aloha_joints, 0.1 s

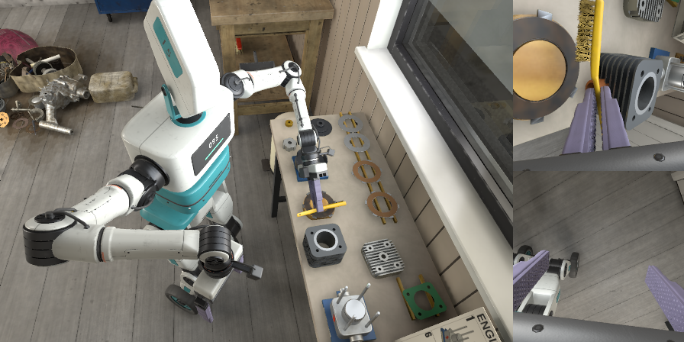R joints -15 128 26 110 -54 83 -148, 382 -335 305, 0 0 -100, 0 -100 0, 128. L joints 49 68 -74 122 57 -32 115, 471 154 82, 50 -55 -67, 60 -33 73, 7. Torso joints 389. Base. Camera 595 -574 1188, -29 55 -79, 88 48 1
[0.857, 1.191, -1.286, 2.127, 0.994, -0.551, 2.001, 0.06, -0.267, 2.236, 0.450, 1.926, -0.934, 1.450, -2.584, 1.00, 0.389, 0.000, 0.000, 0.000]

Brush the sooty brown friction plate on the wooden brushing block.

[0.767, 1.170, -1.250, 2.144, 0.818, -0.533, 2.194, 0.00, -0.268, 2.236, 0.450, 1.926, -0.934, 1.449, -2.583, 1.00, 0.389, 0.000, 0.000, 0.000]
